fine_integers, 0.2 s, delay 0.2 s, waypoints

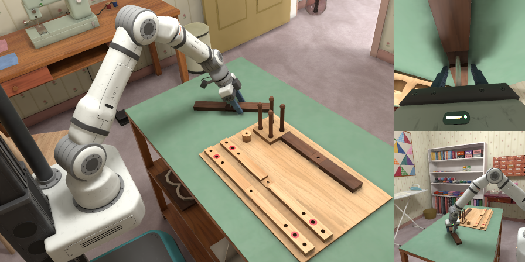R 670 132 15, 32 -27 -91, 64 77 0, 56. Base. Camera 115 -828 873, 26 71 -65, 88 -45 -14
67031,13165,1550,9290,25628,-2102,5608,0,0,0

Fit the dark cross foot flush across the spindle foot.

67151,12651,6821,7813,26047,-1758,5608,-45,0,-1
